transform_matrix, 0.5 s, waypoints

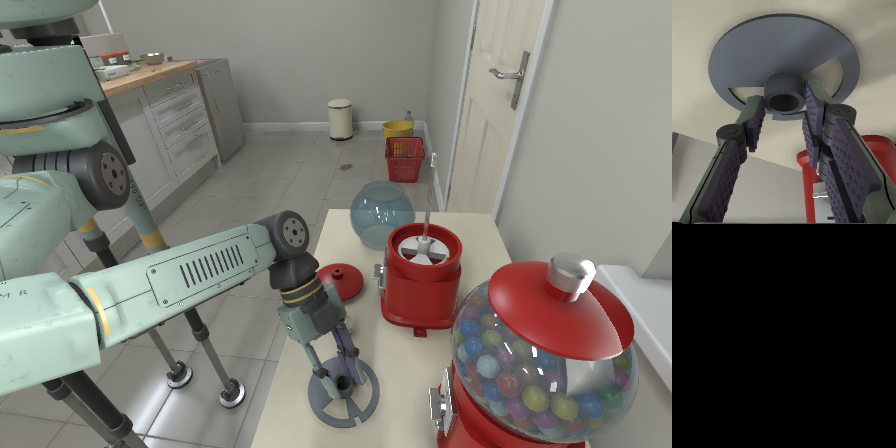R 664 -18 32, 45 -25 -86, 47 88 0, 31. Base. Camera 786 -268 520, -34 75 -57, 93 37 -6
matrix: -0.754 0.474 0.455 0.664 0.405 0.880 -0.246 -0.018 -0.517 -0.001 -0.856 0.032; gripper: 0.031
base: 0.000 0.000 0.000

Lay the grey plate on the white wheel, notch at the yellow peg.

matrix: -0.754 0.473 0.456 0.665 0.405 0.881 -0.245 -0.013 -0.518 0.000 -0.856 0.064; gripper: 0.021
